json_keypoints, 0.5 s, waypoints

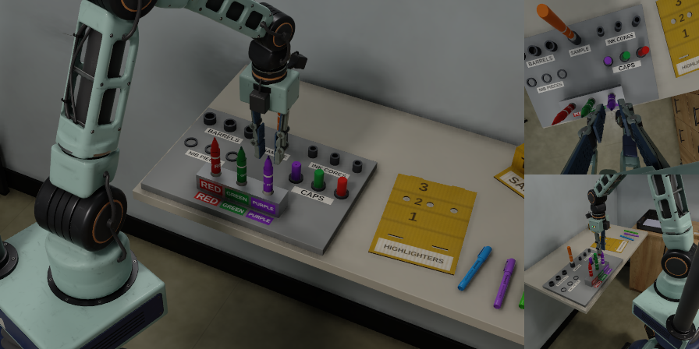R 460 15 169, 1 0 -100, 32 -95 1, 28. Base. Camera -453 -878 1270, 52 52 -67, 71 -70 0
{"arm": {"points": [458.4, 14.8, 289.5, 452.4, 37.5, 169.3, 467.9, -8.2, 169.6]}, "base": [0.0, 0.0, 0.000]}

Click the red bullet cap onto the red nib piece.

{"arm": {"points": [511.0, -20.2, 313.5, 504.2, 4.5, 193.4, 521.1, -45.0, 193.6]}, "base": [0.0, 0.1, 0.000]}
